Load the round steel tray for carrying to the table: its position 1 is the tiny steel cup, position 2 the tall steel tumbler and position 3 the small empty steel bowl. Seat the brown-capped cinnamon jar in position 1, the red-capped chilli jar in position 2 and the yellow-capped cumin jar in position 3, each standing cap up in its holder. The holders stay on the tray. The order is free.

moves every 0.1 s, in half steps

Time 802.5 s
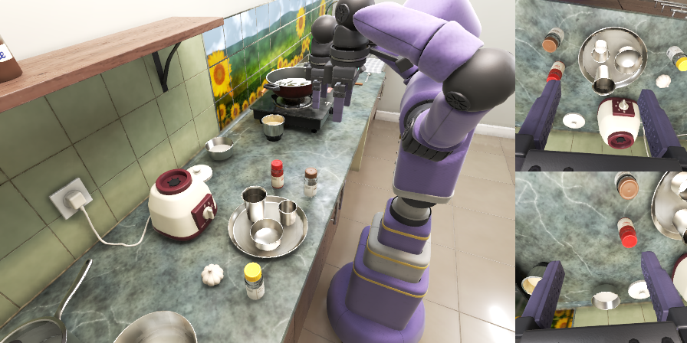C538 R540584437500600500456500410068e582548473 L541567386500600500455500410068e576538345

R504500501 L504498501
R505498510500502500500 L502508501502494501500
R509498524500504500500 L501526498506482500500e489520482
R513500546500508500500 L498548493513466500500e489534467
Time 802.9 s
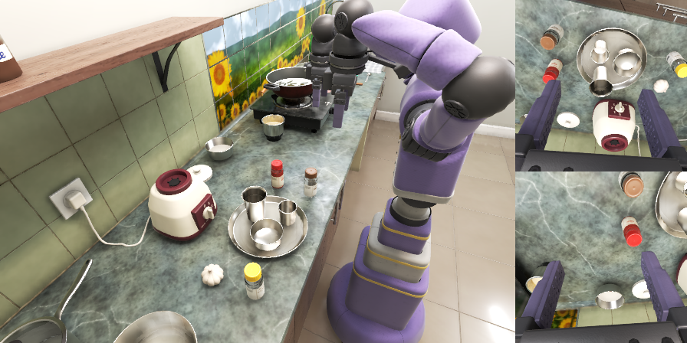C538 R541584441500600500454500411068e583548475 L541571385500600504465504407068e576539343

R517500566500510500500 L495568490520450498500e497546457
R521498580500512500500 L493584487523440494500e498556451
R524498591500516500500 L491592487526434491500e502564453
R522500591500516500500 L492594491525432487500e508558461
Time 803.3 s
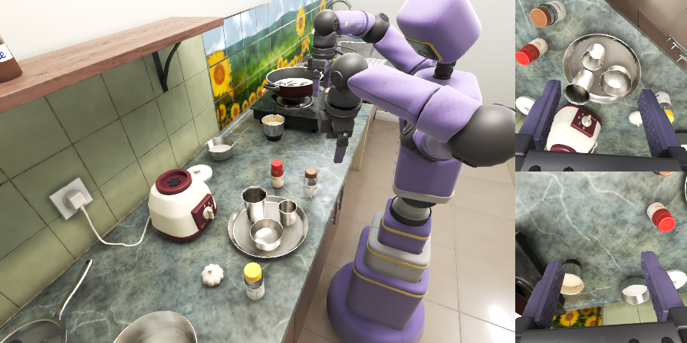C538 R544584456500600499446499416068e590549488 L539588383500598520504520402068e576552333

R522500584502514501500 L493596496524430482500e515540473
R519498569502512501500 L492592512523426480500
R514498550500508500500 L495582536518424476500
R510500530501504498500 L496566560513428473500
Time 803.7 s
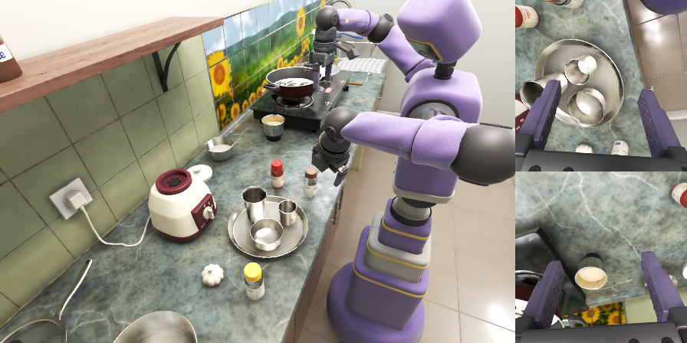C538 R548584472500600499439499421068e597551496 L536610388499593537564529429068e576557330

R505500512 L497550579508434473500
R503500503502502501500 L498540587505438476500e419488546
L500532588505444478500e421472566
R504498499 L502530589505448478500e425458586
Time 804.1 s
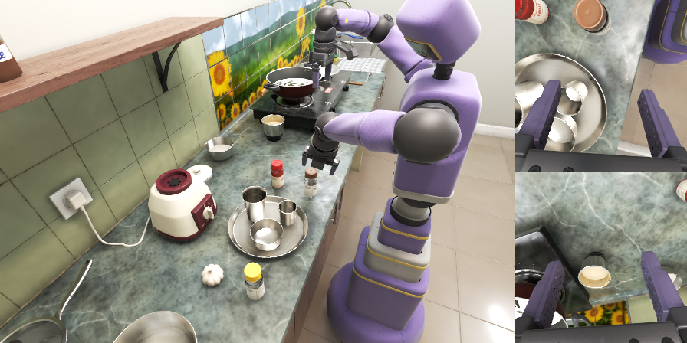C538 R548584473500600500438500422068e597551496 L535619407499592540593516466068e560554339

R504498499 L501530590505448478500e431454606
L501528584505452478500e442466606
L503520566503464482500e458488581
L505514545504476489500e471502552
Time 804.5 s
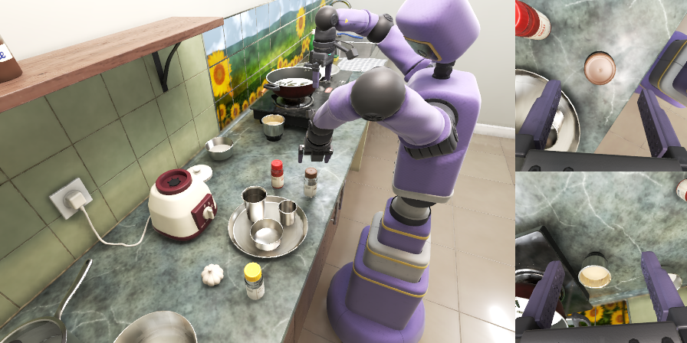C538 R548584473500600500438500422068e597551496 L535625423499591542600502498068e549547359

L504508526502486494500e480508530
L504504514501494498500
hold
hold
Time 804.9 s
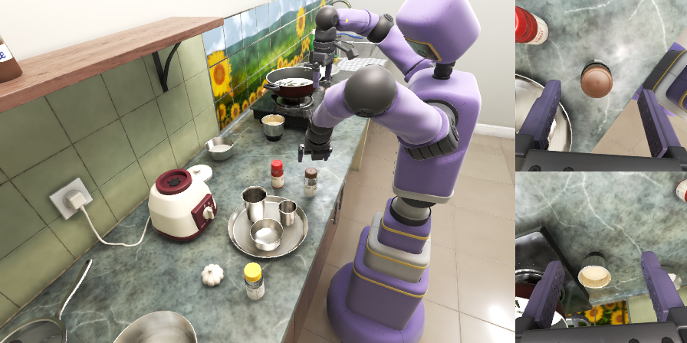C538 R548584473500600500438500422068e597551496 L535626425499591542600500502068e547547364

hold
hold
hold
R506498500 L504498499
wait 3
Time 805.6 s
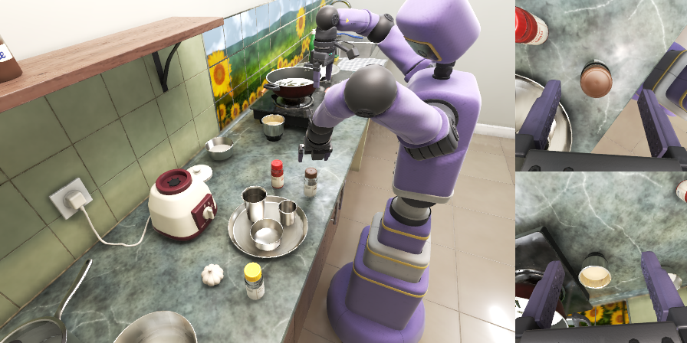C538 R548584473500600500438500421068e598551496 L535626425499591542600500502068e547547363

L504514501e486514506
L501530503501498498495e477524512
L499542504e473526521
L499548502e473526525
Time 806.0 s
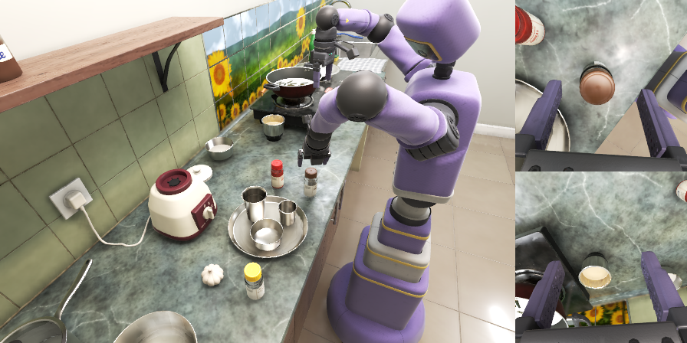C538 R548584473500600500438500422068e598551496 L535632426499591542600499503063e543550366

L501542503500500500495e476530518
L504532501e479532506
L504516501501500503495e488520505
L504504499e495508503
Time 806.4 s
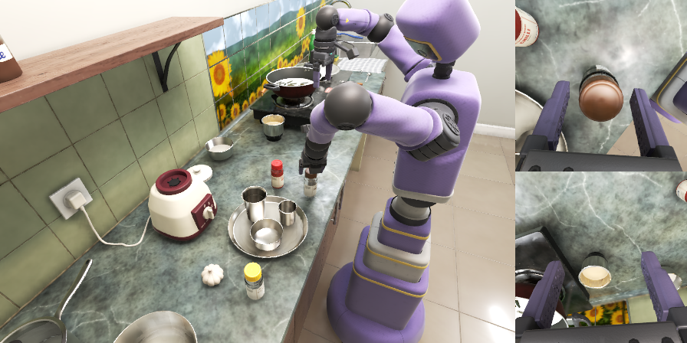C538 R548584473500600500438500422068e598551496 L534639427499590543600500503053e540555368

L504500499500500500497
L504500499500500500495
L504500499500500500495
L504500499500500500495
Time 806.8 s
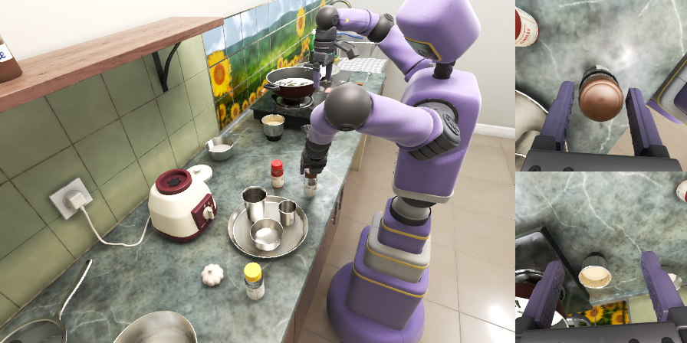C538 R548584473500600500438500422068e598551496 L534639426499590543600500503045e540555368

L504500501500498500495
L506500502500498500495
L506500500500500500495
L504500499
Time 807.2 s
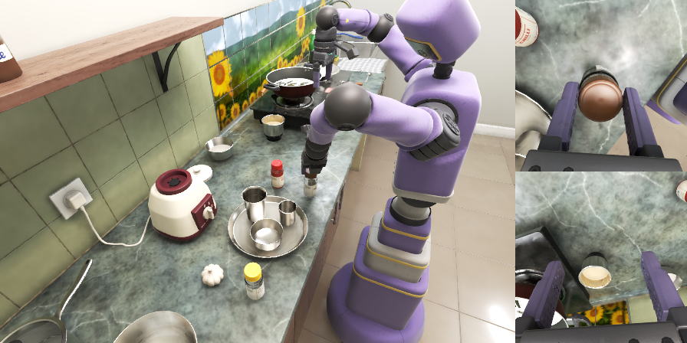C538 R548584473500600500438500422068e598551496 L534639426499590543600499503038e540555368

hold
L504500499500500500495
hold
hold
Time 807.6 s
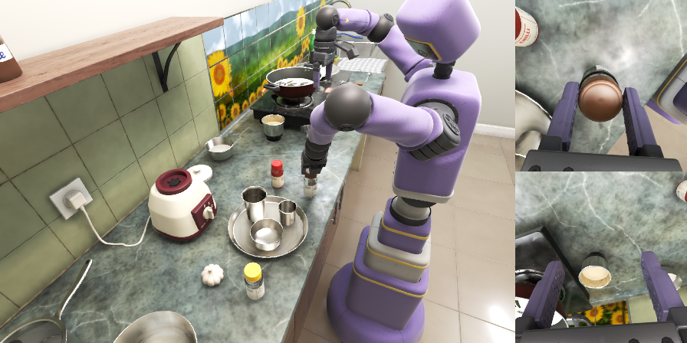C538 R548584473500600500438500422068e598551496 L534639426499590543600499503038e540555368

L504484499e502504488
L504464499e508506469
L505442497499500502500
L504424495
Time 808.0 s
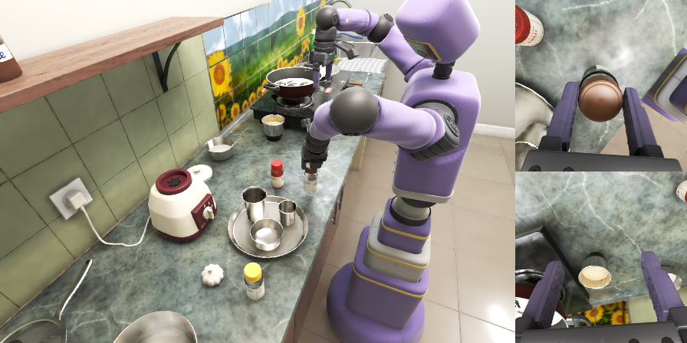C538 R548584473500600500438500422068e598551496 L534632426499591542600500503039e542554362

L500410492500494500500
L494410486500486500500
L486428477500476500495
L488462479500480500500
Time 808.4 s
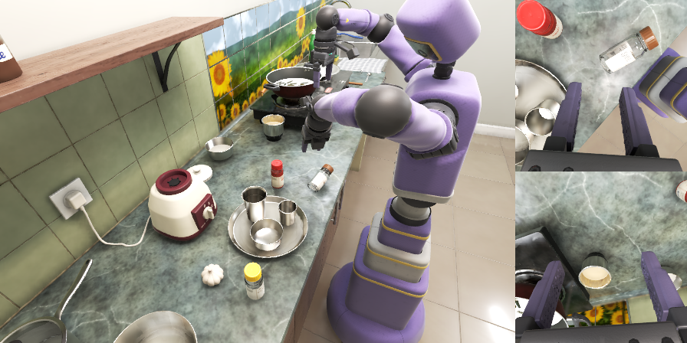C538 R548584473500600500438500422068e598551496 L533613423494590542599500514032e550551352

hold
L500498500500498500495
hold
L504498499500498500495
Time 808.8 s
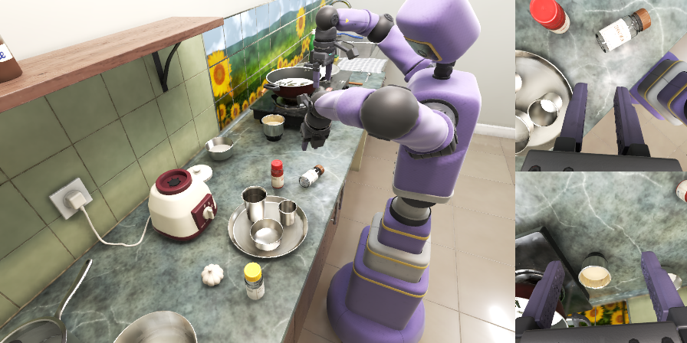C538 R548584473500600500438500422068e597551496 L531612422493590542599500517023e551551351

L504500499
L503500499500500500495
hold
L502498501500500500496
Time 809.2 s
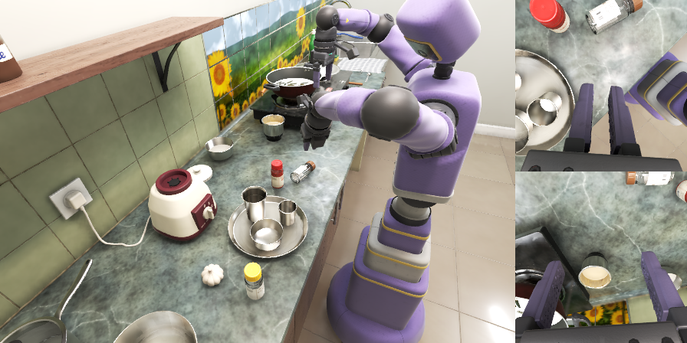C538 R548584473500600500438500422068e598551496 L531612421493590542598499518013e551551351

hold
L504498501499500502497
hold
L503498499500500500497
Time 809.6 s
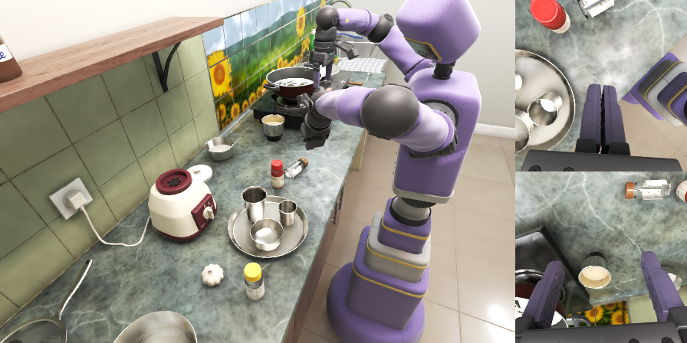C538 R548584473500600500438500422068e598551496 L531612422492590542598500518001e551550351

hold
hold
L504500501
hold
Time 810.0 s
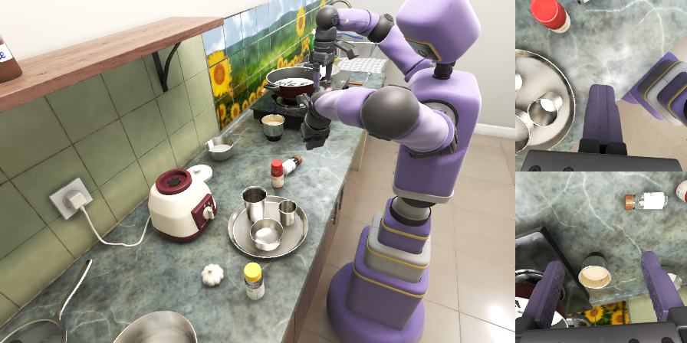C538 R548584473500600500438500422068e598551496 L531612421493590542598500518000e551551351

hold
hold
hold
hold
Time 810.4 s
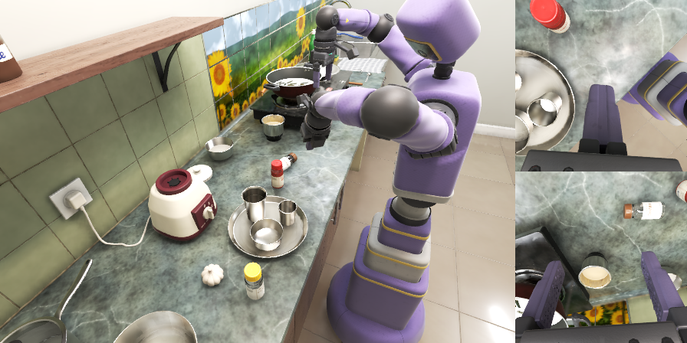C538 R548584473500600500438500422068e598551496 L531612422493590542598500518000e551551351

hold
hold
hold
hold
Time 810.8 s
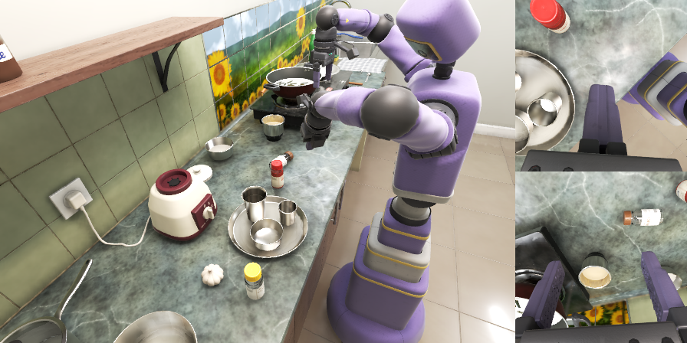C538 R548584473500600500438500422068e598551496 L531612422493590542598500518000e551551351

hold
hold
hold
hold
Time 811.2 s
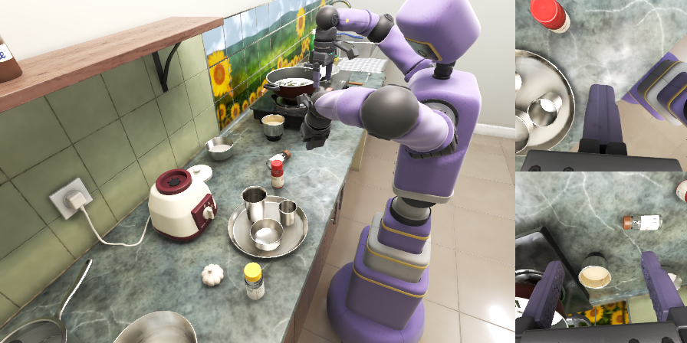C538 R548584473500600500438500422068e598551496 L531612422493590542598500518000e551551351

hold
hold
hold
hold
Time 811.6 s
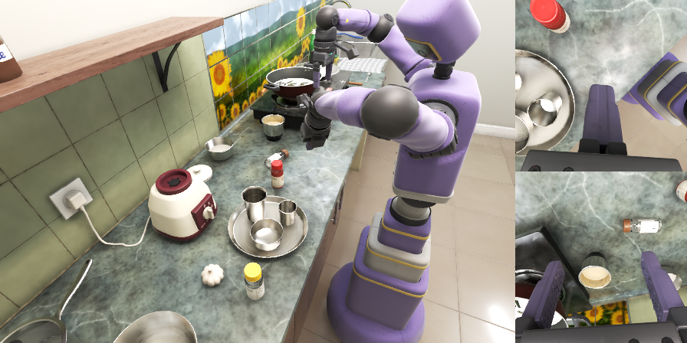C538 R548584473500600500438500422068e598551496 L531612422493590542598500518000e551551351

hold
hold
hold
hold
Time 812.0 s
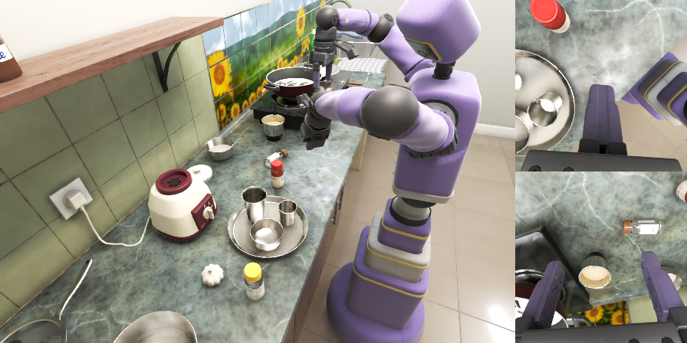C538 R548584473500600500438500422068e598551496 L531612422493590542598500518000e551551351

hold
hold
R500506500499516502494 L497500491502494501540
R496514501497534503500 L492502479502486501540
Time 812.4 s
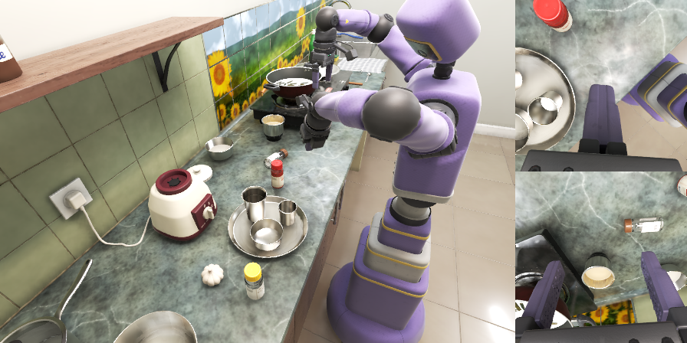C538 R548585473500600500434500425068e598551496 L531612421492590543598500520000e552551350

R491524501494554505500 L485504466504478501540
R486532504494572505500 L478506456506472502540
R484536504492584504500 L474508448508466502540
R482538503490588505500e499506504 L473508446507464504527
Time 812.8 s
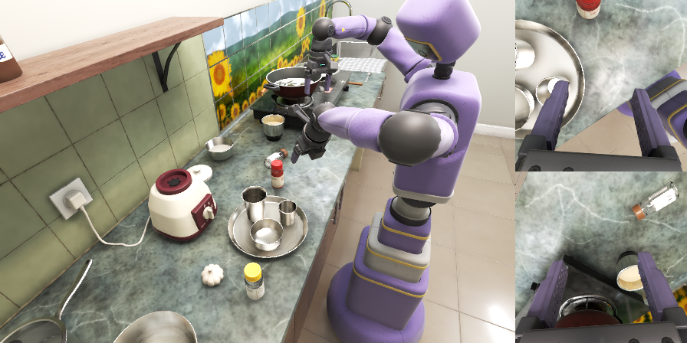C538 R544592473496600496406495467062e597553498 L526614412482588544592499539055e556556341

R482538503488588505500 L473508446505464506500
R484538505488590505500 L472508443505464506500
R484540505487590502500 L472508443505462504500
R484540505485590502500 L474508442505462506500
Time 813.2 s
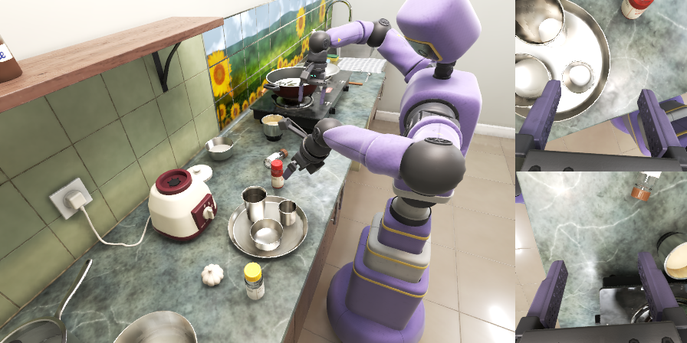C538 R539602474489599492410494543062e597555499 L518616398466585541576499565068e562564333

R484538505483590501500e494508500 L472508441505464506500
R484538505483588501500e492506498 L473506439505464506500
R482538503482588499500e490510499 L473506439502462507500
R482538503480588498500e488512498 L472508441502462507500
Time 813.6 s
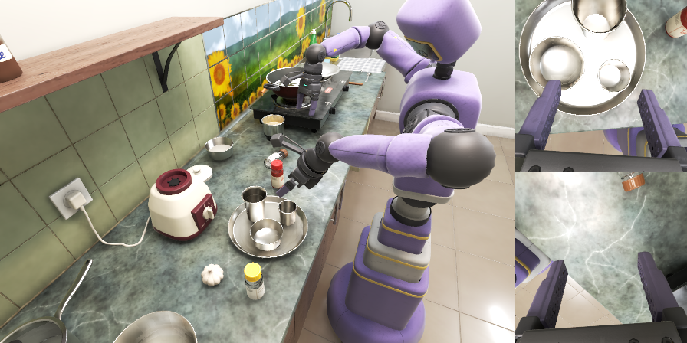C538 R535611475483598488457504590062e596557499 L511618385452582533555499583068e569560331

R484538504478588497500e488512498 L472508441502464507500
R484538504476588497500e488512498 L473508439502464507500
R482538505476588495500 L475508440500462506500
R482538505475588494500 L475508440501462504500
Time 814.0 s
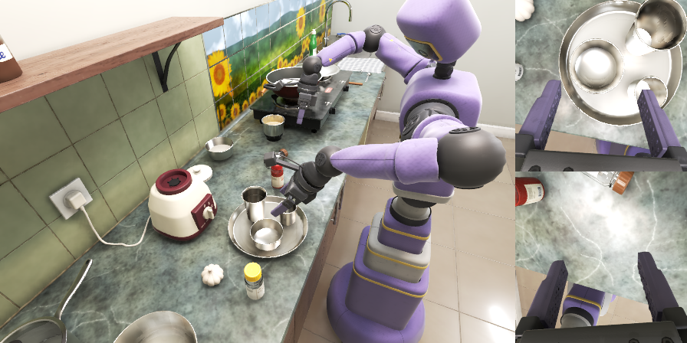C538 R530620476477596484523522595062e594559499 L505621372442579519530499595068e572559330

R484538504473586494500 L473508439499462504500
R484538504473586494500e485528502 L475508440499462504500
R484538505471586491500 L477508440499462504500
R484538505469584491500e485534502 L477508440499462502500
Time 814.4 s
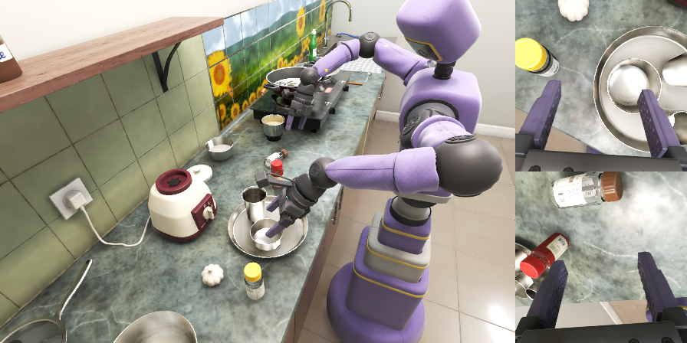C538 R525628477471594480576535555062e591564499 L498623359437578502502499600068e571562329

R484538504468584490500e484532499 L477508440499462502500
R484538504466584489500e484530497 L477508438497464501500
R482536505466582487500e482538497 L478508441497464501500
R482536505466582487500 L480508444497464501500
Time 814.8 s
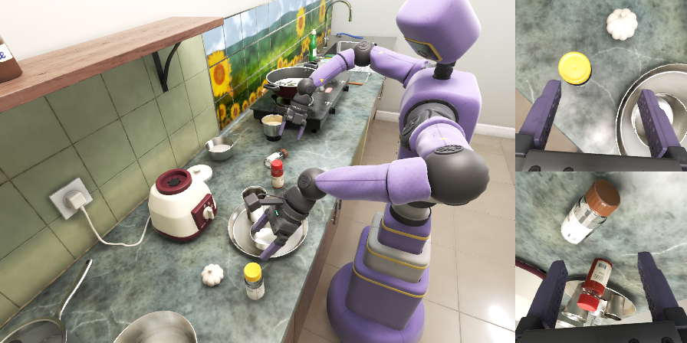C538 R521637478466591476594533489062e589571499 L493625346438577484475500597068e569566329

R484536504464580487500 L484506455498472499500
R486534504464574487500 L489504467500480500500
R491528503472558489500 L496502480499486502500
R495518503481542494500 L501500490
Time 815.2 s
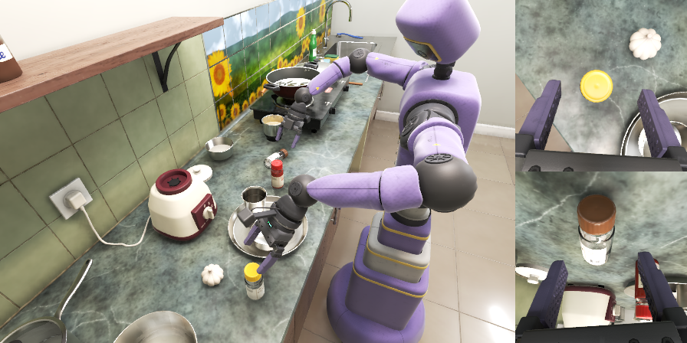C538 R517644478461588474578516439062e586576498 L490627339441577476461500592068e566569329

R497510501489526496500
R500504500494514498500 L503498499500498500500
hold
hold
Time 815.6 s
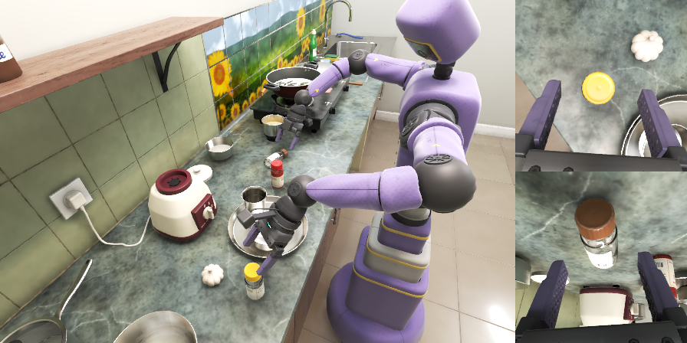C538 R516646478460588474571512431062e585577497 L490627339441577475460500592068e566569329

R504498501
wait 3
L504496501
L506496502
hold
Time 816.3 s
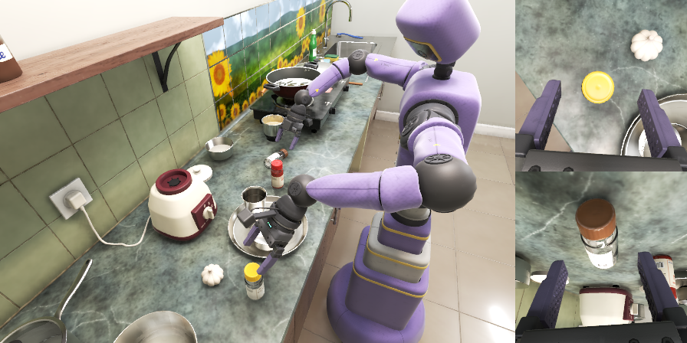C538 R516646479460588474572513431062e585577497 L490626339441577475461500592068e566569329

L504498501
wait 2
R499510496
R494522494498500499500
R486534490
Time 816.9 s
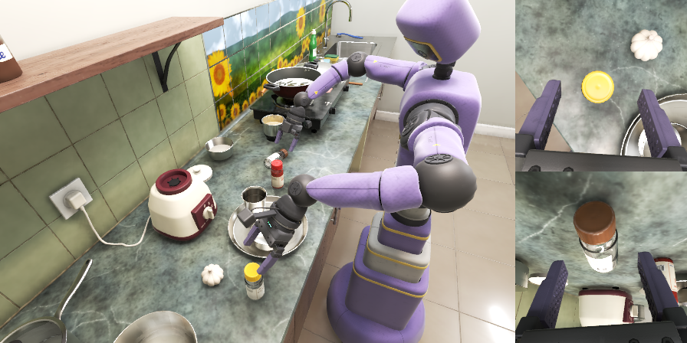C538 R515648478460588473572512431062e584579496 L490626339441577475461500592068e566569329

R485542489
R486538490
R490530493
R492522493
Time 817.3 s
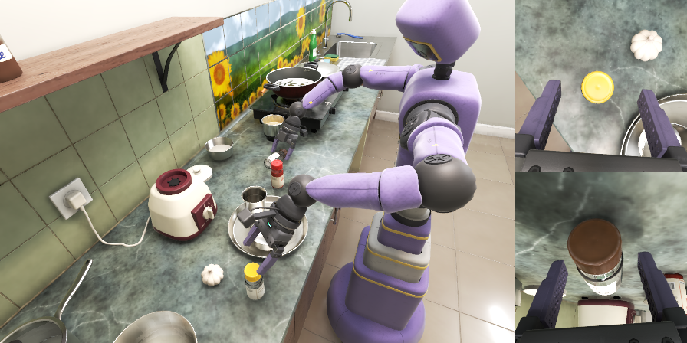C538 R511657476460588473572511431062e580588491 L490626339441577475461500592068e566569329

R493518496
R499510497
hold
hold
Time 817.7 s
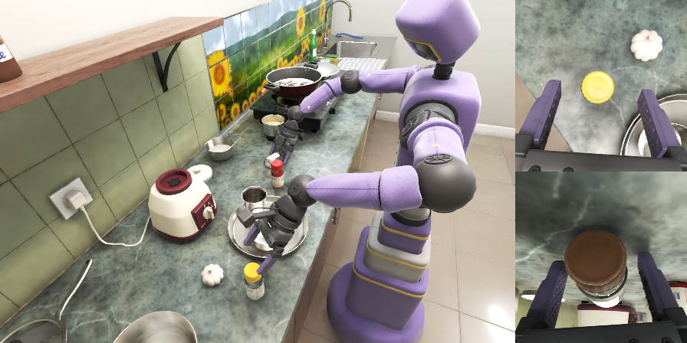C538 R510660475460588473572512431062e579591489 L490626339441577475461500592068e566569329

R504498499500500500494
R504498499
hold
R506496500499500502494
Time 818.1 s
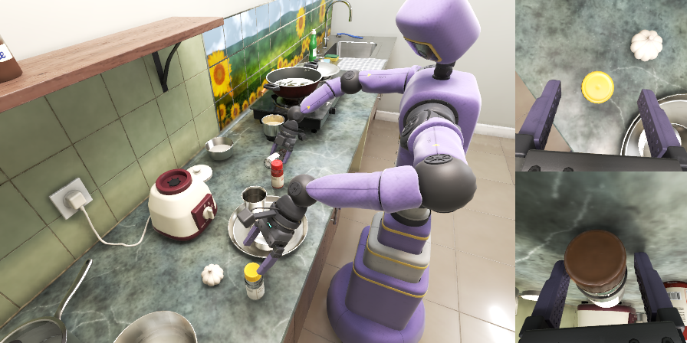C538 R510660475460588473572512431052e579591489 L490626339441577475461500592068e566569329

hold
R504498501500500500494
hold
R504498499500500500494
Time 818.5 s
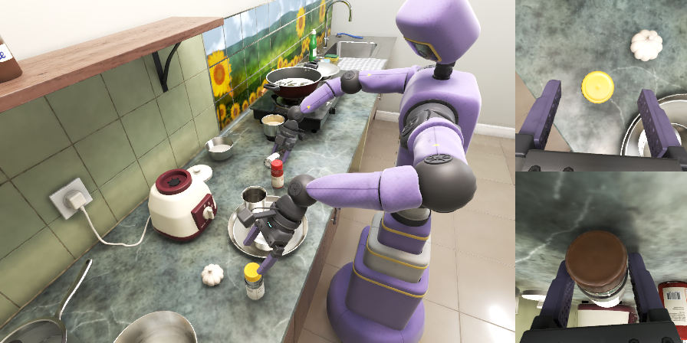C538 R510660475460588473572512431042e579591489 L490626339441577475461500592068e566569329

hold
R504498499500500500494
hold
R504498499500500500494
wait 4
R506496500
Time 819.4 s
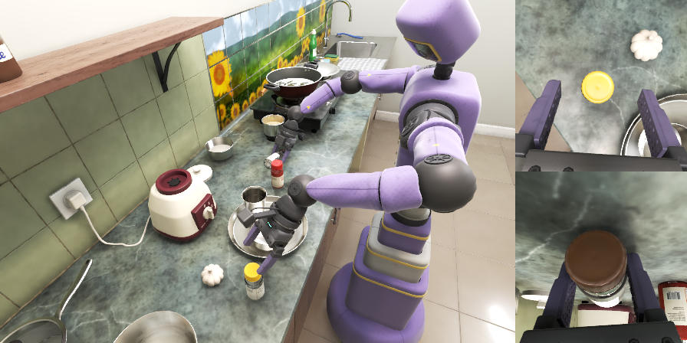C538 R510660475460588473572511431042e579591489 L490626339441577475461500592068e566569329

hold
hold
hold
R509480499501496498500
R513460498504490495500
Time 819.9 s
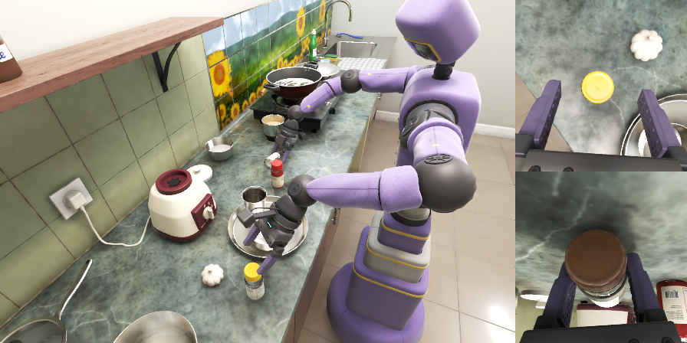C538 R510659475461588473572511432042e579589490 L490626339441577475461500592068e566569329

R520436498505482491500
R525414499506474487500
R528402498507470483500
R526398496510466482500
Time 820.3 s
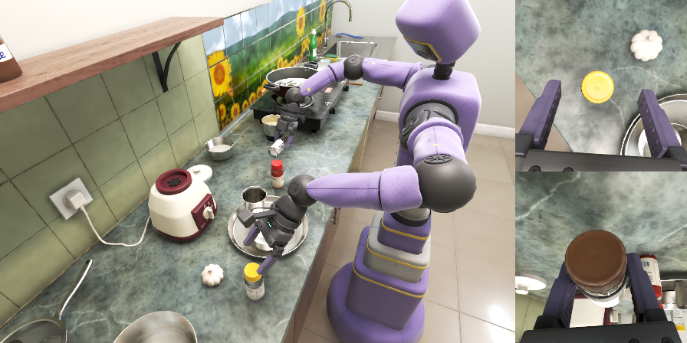C538 R514641474474592472584507446042e580578492 L490626339441577475461500592068e566569329

R523408493514460483500
R520424489517454486500
R514444488521452494500
R509458486523452499500
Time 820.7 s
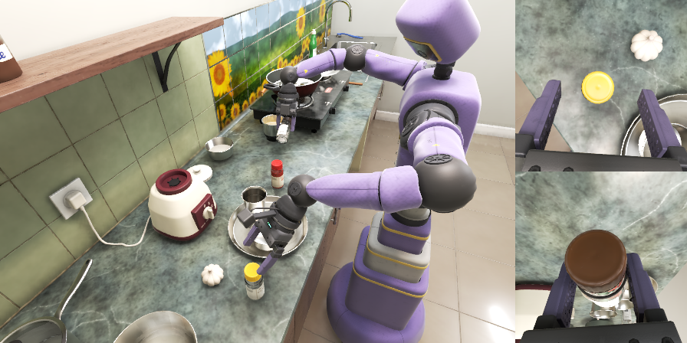C538 R518625472492597479597504478042e578569486 L490626339441577475460500592068e566569329

R505472485525452501500
R502480486525452501500
R502486486525452501500
R501488484524452503500
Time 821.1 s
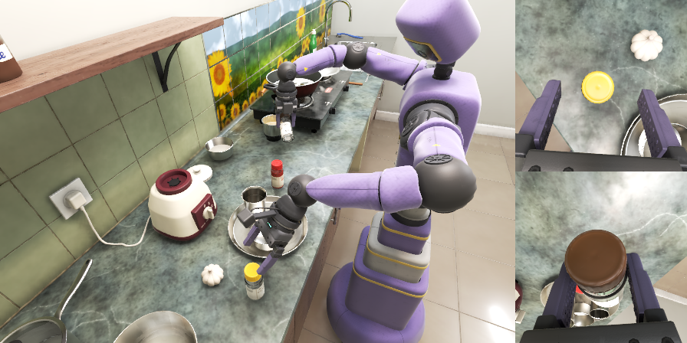C538 R517620470496600494599505511042e575566480 L490626339441577475460500592068e566569329

R499490483524454503500
R499490483522454503500
R497490482520454508500
R496490480519454514500
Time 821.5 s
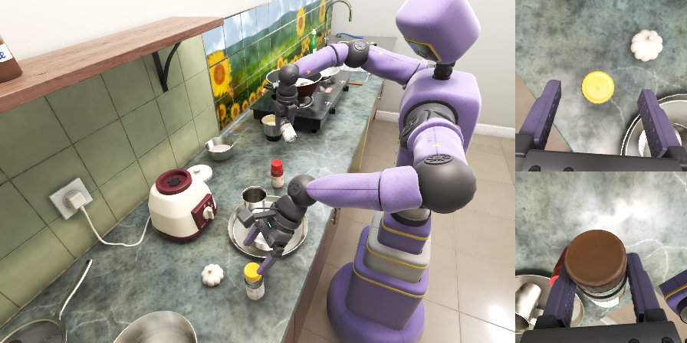C538 R516618466493599510589502546042e575562475 L490626339441577475460500592068e566569329

R494492479515452519500
R494492479512452521500
R494492477512452521500
R493492475512452523500
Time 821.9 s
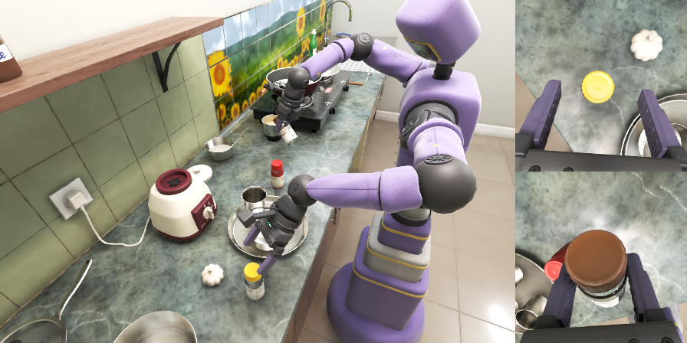C538 R514617460471594516562506578042e577558477 L490626339441577475461500592068e566569329

R491492474512454523500
R491492474512454523500e505488497
R492494472512452521500
R494494471512452521500
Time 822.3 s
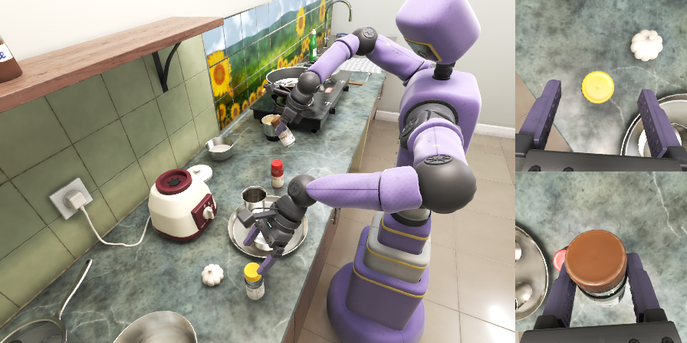C538 R511615454451586510529505596042e579554477 L490626339441577475460500592068e566569329

R494494471510454522500
R492494470506454523500
R494494467499452523500
R494494465493452523500
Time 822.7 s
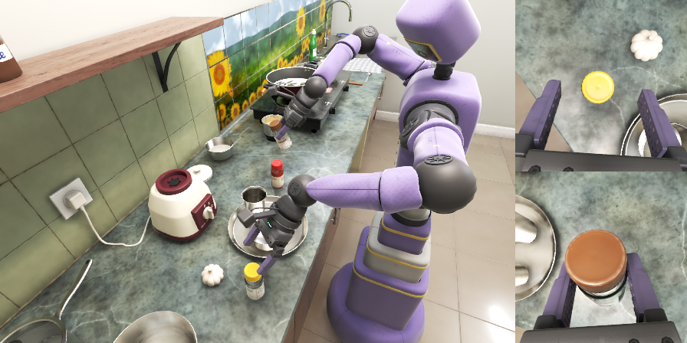C538 R508614447436576493492502600042e581555480 L490626339441577475461500592068e566569329

R495494463488454524500
R495494463488454524500
R497494461491452522500e493522508
R499498462492452520500e491512495
